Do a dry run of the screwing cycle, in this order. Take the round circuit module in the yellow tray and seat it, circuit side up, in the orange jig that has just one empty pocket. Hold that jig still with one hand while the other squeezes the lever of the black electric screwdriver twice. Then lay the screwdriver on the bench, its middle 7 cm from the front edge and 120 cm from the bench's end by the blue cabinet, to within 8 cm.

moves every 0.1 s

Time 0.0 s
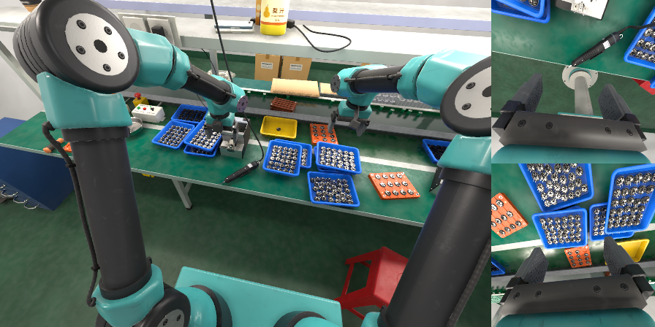C550 R594618393500600501402500519094 L478628395500600501598500480094

R500500500500500500460
R499501502501497500500
R497504505502493500500
R494508512503486499500
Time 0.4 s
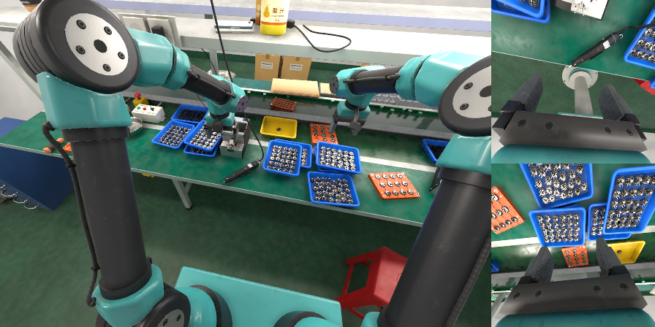C550 R593620395500600503401500511067 L478628395500600501598500480094

R490512519505477499500
R487517525507469498500
R484520530509463497500
R482522534510459495500
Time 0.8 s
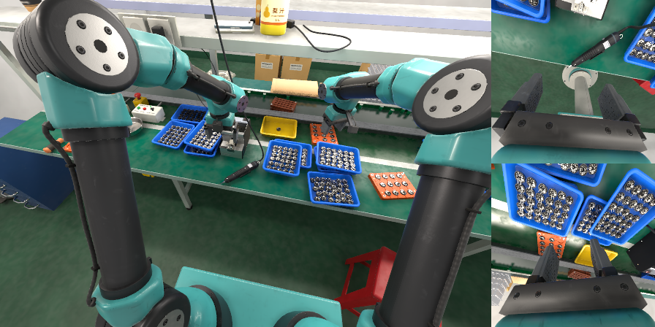C550 R586627407500599514408505462054 L478628395500600501598500480094

R481522535510457493500
R481522534510458491500
R482522534510459490500
R482522534510459488500
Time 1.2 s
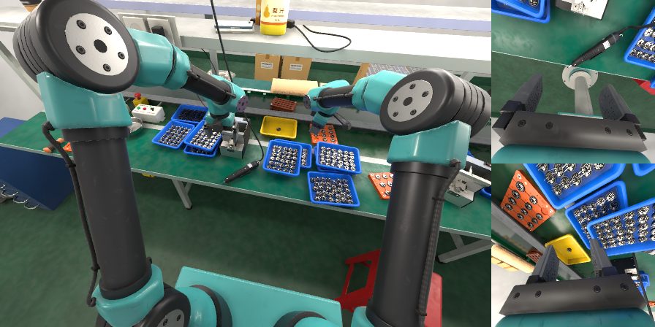C550 R578637422501596528451525417054 L478628395500600501598500480094

R482522534510459487500
R482522534510460485500
R482522534511461484500
R481522535511460482500
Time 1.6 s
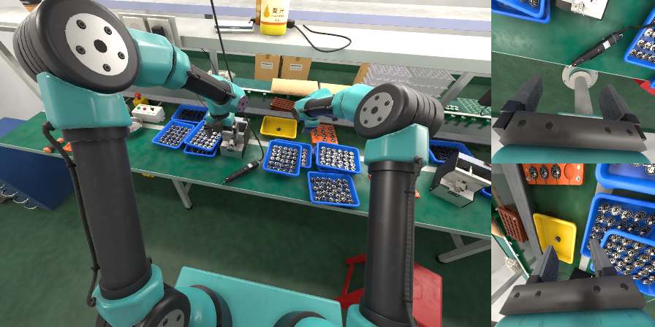C550 R570647437501590543515542411054 L478628395500600501598500480094

R482522535510461480500
R482521535510463479500
R481522535510463478500
R482521534510464477500
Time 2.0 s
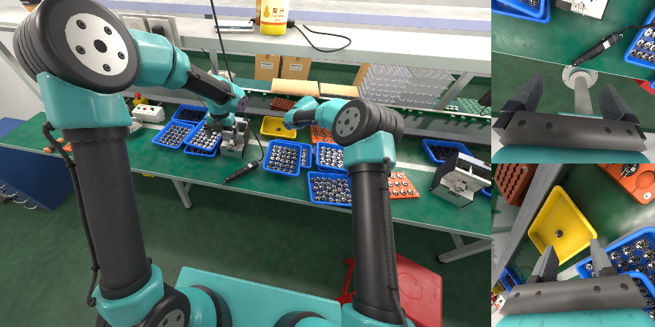C550 R562657452501583556572538442054 L478628395500600501598500480094

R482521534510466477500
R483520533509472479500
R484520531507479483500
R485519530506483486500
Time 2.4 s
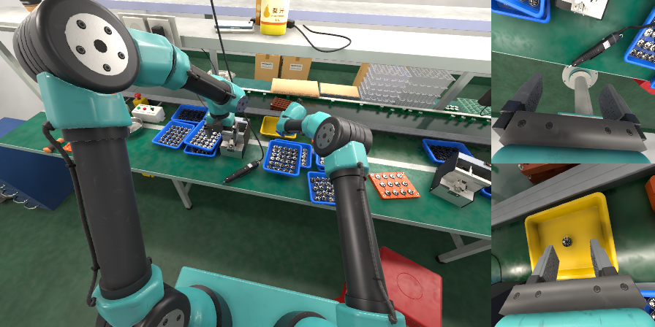C550 R555666466501576565596517479054 L478628395500600501598500480094

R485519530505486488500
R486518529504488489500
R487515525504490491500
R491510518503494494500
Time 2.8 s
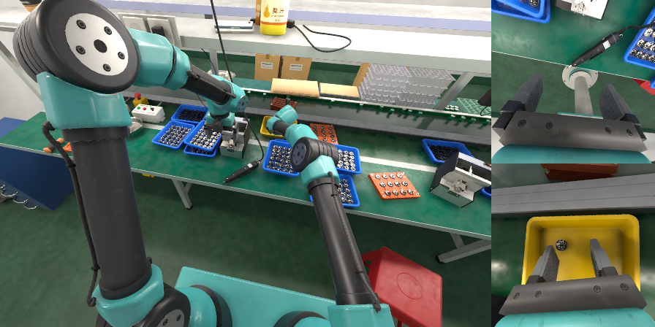C550 R549673477500572569600502497054 L478628395500600501598500480094

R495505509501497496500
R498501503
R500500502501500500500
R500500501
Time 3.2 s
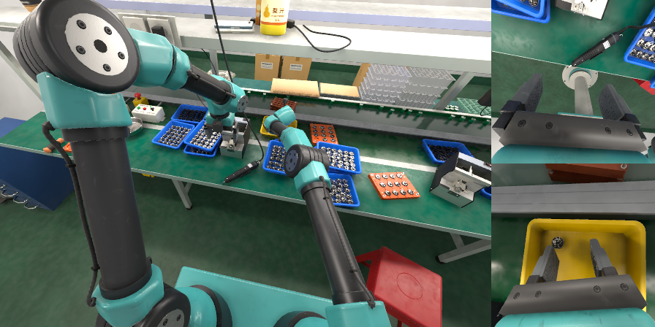C550 R548674479501571570600500499054 L478628395500600501598500480094

hold
R500500500
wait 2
R500501494498503500480
R499501486496505500500
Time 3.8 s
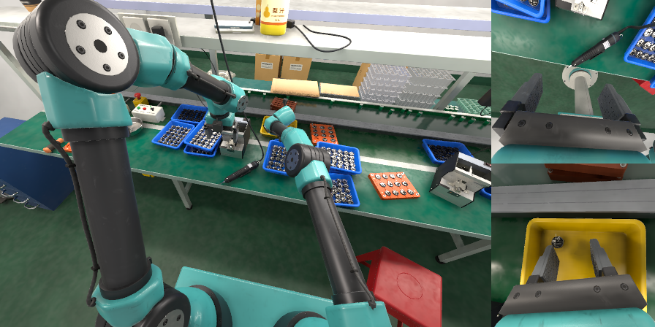C550 R548674478502572569600500497050 L478628395500600501598500480094

R498502478495508500500
R497503472494510501500
R496503470494510501500
R497503472494509501500
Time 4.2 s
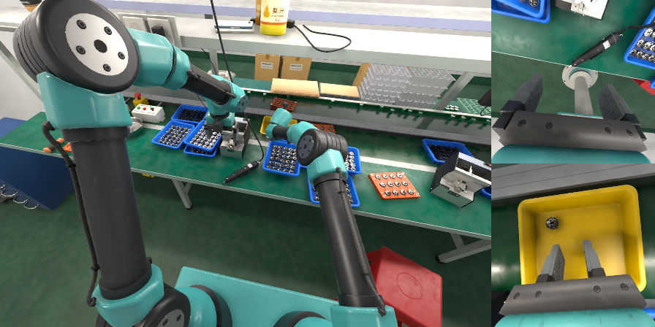C550 R547675467510577562599500484034 L478628395500600501598500480094

R497503477493505501500
R497502481491502502500
R496502483491500502500
R496502484491500502500
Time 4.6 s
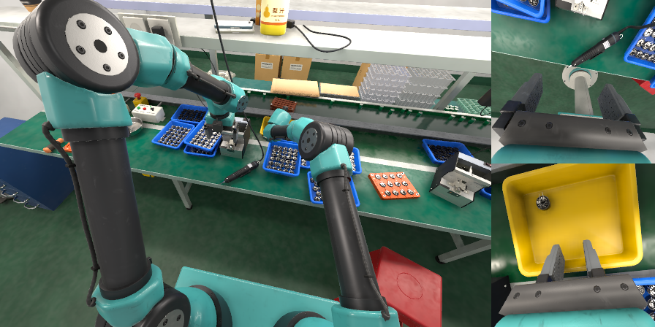C550 R545676458511584553598500479034 L478628395500600501598500480094

R497502484491500502500
R497502485492500501500
R498501491495500501500
R498501497498500500508
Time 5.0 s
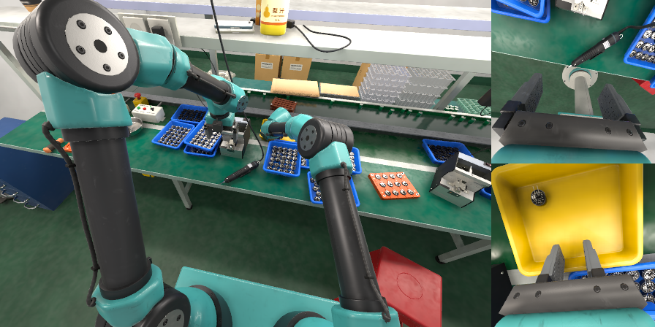C550 R544677452509590544598500479034 L478628395500600501598500480094

R499500503501499500500
R497498509503498500500
R497495519507498499500
R495493527510497499500
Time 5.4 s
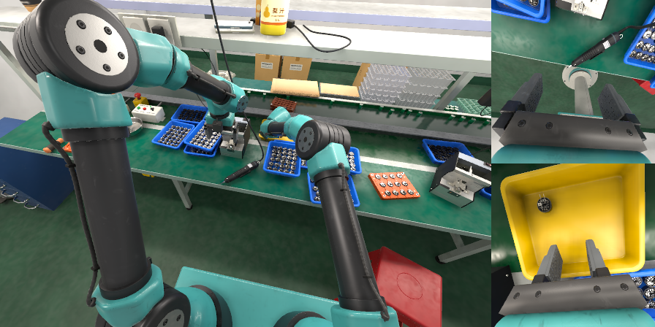C550 R543675457509587548598500481042 L478628395500600501598500480094

R495494530511496499500
R494495531512495498500
R494496531512496498500
R494497530511496499500
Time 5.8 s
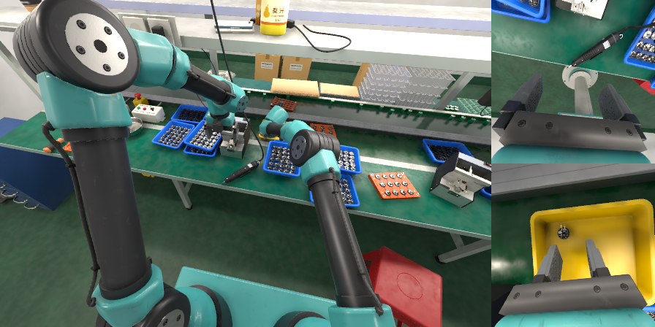C550 R540673470507578562599501488042 L478628395500600501598500480094

R495498528510496499500
R496498524509497498500
R496499516507498499500
R498499508
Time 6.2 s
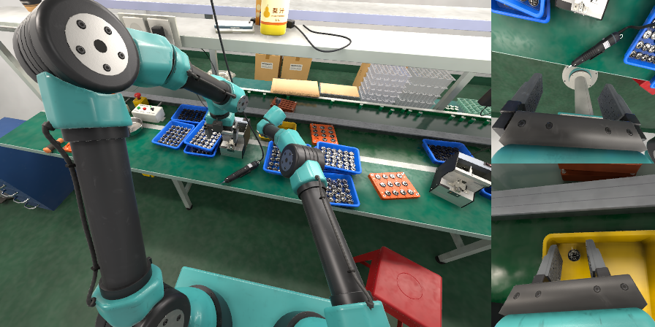C550 R538673479505569572600500492042 L478628395500600501598500480094

hold
hold
hold
R499503502502498500492
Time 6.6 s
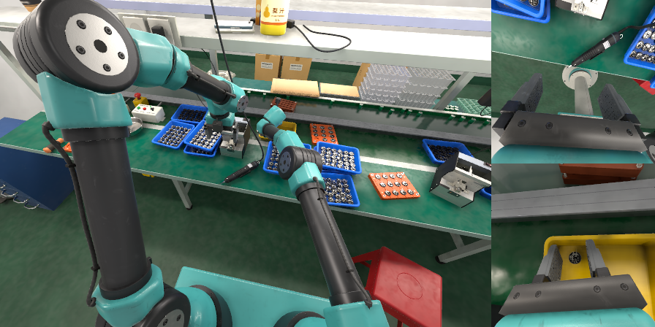C550 R538672480505569572600500493042 L478628395500600501598500480094

R499507503503496500500
R499510503502495500500
R498510503503495499500
R499507503
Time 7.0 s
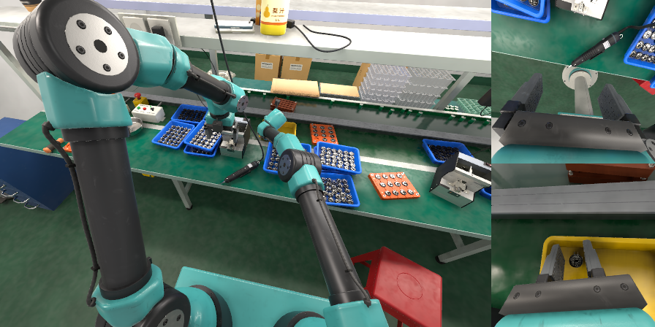C550 R538676481501566576600500499034 L478628395500600501598500480094

R500504501501499500500
R499501501500499501500
hold
R499500500
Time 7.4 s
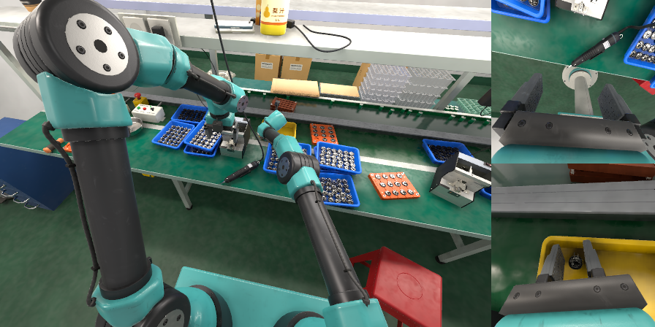C550 R538677482499565576600500501034 L478628395500600501598500480094

R500499500500500500487
R500500500
hold
hold
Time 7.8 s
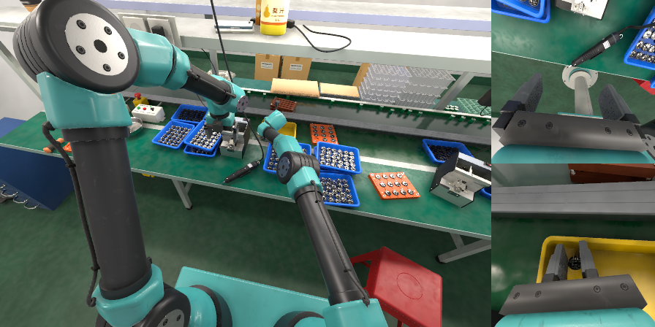C550 R538677482499565576600500501022 L478628395500600501598500480094

R500500500 L501501500500501500462
R500495500 L503505499500504500500
R501488499 L506510498500507500500
R506479497499502500500 L509516496500511500500
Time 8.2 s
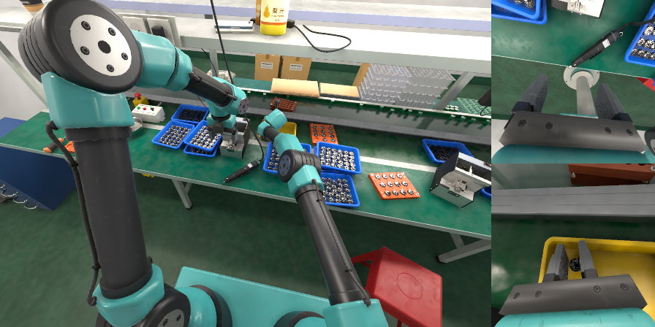C550 R538674482499565576600500501021 L479630395500600501597500474074

R509480496 L509514496500511500500
L505506498
R501499499
hold
